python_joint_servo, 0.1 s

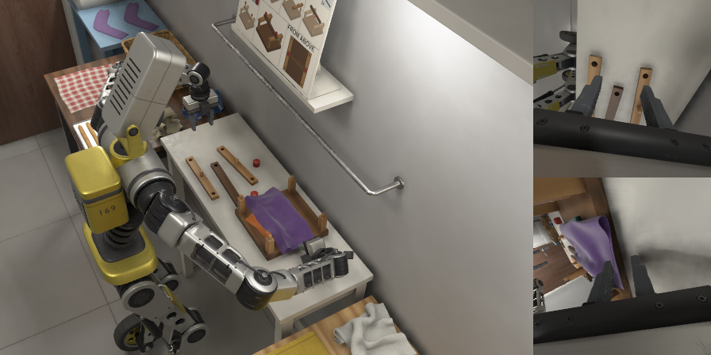R joints 55 66 -76 76 -43 69 -11, 437 -294 31, 1 79 -61, -1 -61 -79, 26. L joints 62 65 -55 119 85 -104 -41, 375 285 142, -1 0 -100, 100 -1 -1, 55. Torso joints 437. Base. Camera -246 -1232 1485, 36 61 -70, 87 -49 1
right.servo_j([0.966, 1.150, -1.333, 1.324, -0.749, 1.203, -0.188])
right.gripper.move(0.026)
left.servo_j([1.080, 1.135, -0.956, 2.073, 1.479, -1.813, -0.716])
left.gripper.move(0.055)
torso.move(0.437)
base.move(0.000, 0.000, 0.000)

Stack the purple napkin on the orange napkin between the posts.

right.servo_j([0.966, 1.145, -1.335, 1.338, -0.754, 1.189, -0.176])
left.servo_j([1.081, 1.135, -0.956, 2.073, 1.480, -1.814, -0.714])
